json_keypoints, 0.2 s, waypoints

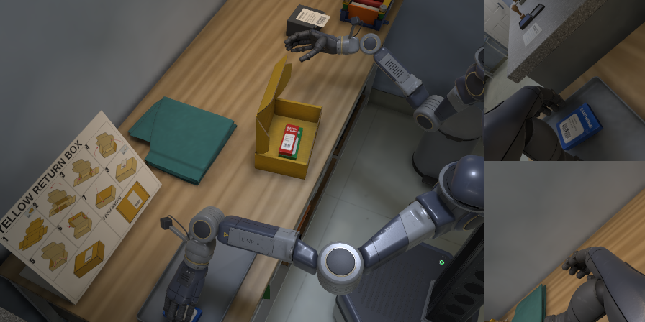R 646 -271 991, 57 80 -18, 81 -58 0, 75, tips 15 2 125, 21 92 126, 4 91 125, -12 92 122, -27 90 109. L 587 574 868, -1 0 -100, -7 -100 0, 85, tips 15 3 124, 21 -97 125, 4 -96 126, -13 -97 122, -28 -97 106. Base. Camera 250 909 2008, 28 -54 -79, -90 -44 -1
{"right": {"points": [577.1, -366.5, 1013.1, 607.3, -243.0, 991.4, 684.3, -298.3, 991.2], "thumb": [15.3, 1.8, 124.6], "index": [21.2, 91.9, 125.6], "middle": [4.2, 91.3, 125.0], "ring": [-12.2, 92.1, 121.8], "little": [-27.2, 90.4, 108.7]}, "left": {"points": [587.4, 574.7, 988.0, 582.9, 522.1, 868.2, 590.2, 626.8, 867.9], "thumb": [14.8, 3.4, 124.5], "index": [21.3, -96.7, 125.0], "middle": [4.3, -96.5, 125.5], "ring": [-12.8, -96.9, 121.7], "little": [-28.2, -97.3, 106.0]}, "base": [0.0, 0.0, 0.000]}

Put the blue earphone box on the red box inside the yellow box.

{"right": {"points": [577.1, -366.6, 1012.9, 607.2, -243.0, 991.3, 684.4, -298.3, 991.0], "thumb": [15.2, 1.7, 124.6], "index": [21.1, 91.4, 125.4], "middle": [4.0, 90.6, 124.9], "ring": [-12.2, 92.2, 121.8], "little": [-28.1, 93.9, 107.2]}, "left": {"points": [588.2, 583.9, 983.7, 584.2, 531.9, 863.5, 591.8, 637.0, 863.9], "thumb": [14.9, 3.3, 124.5], "index": [21.2, -96.8, 125.0], "middle": [4.4, -96.7, 125.5], "ring": [-12.8, -97.1, 121.7], "little": [-28.2, -97.4, 106.2]}, "base": [0.2, 0.0, 0.000]}
